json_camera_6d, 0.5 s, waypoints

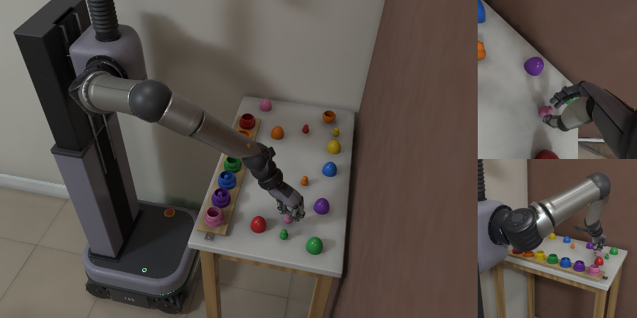R 133 144 1198, 0 72 70, 88 33 -34, 22, tips 12 22 105, 20 56 106, 5 57 105, -8 34 55. Base. Camera 1796, 0 -72 -70
{"arm": {"position": [0.133, 0.144, 1.198], "rotation": [0.473, -0.616, 0.630, 0.881, 0.331, -0.339], "gripper": 0.022, "thumb": [0.012, 0.022, 0.105], "index": [0.020, 0.056, 0.106], "middle": [0.005, 0.057, 0.105], "ring": [-0.008, 0.034, 0.055]}, "base": [0.000, 0.000, 0.000]}

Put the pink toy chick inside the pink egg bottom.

{"arm": {"position": [0.132, 0.146, 1.200], "rotation": [0.474, -0.616, 0.630, 0.881, 0.330, -0.340], "gripper": 0.000, "thumb": [0.012, 0.031, 0.105], "index": [0.020, 0.048, 0.106], "middle": [0.005, 0.048, 0.105], "ring": [-0.009, 0.034, 0.055]}, "base": [0.000, 0.000, 0.000]}
